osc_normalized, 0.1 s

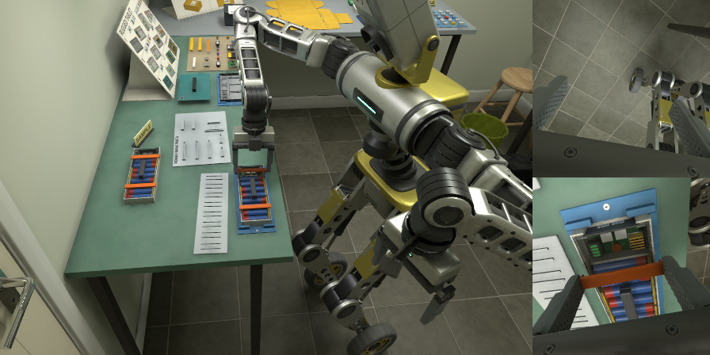R 341 -158 875, 10 17 -98, -95 30 -5, 85. L 300 400 1060, 0 0 -100, 6 -100 0, 110. Base. Camera 658 625 1623, -31 -66 -68, -92 40 2

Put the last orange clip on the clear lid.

[0.001, 0.004, -0.018, 0.000, 0.000, 0.000, -0.36, 0.000, 0.000, 0.000, 0.000, 0.000, 0.000, -1.00, 0.000, 0.000, 0.000]
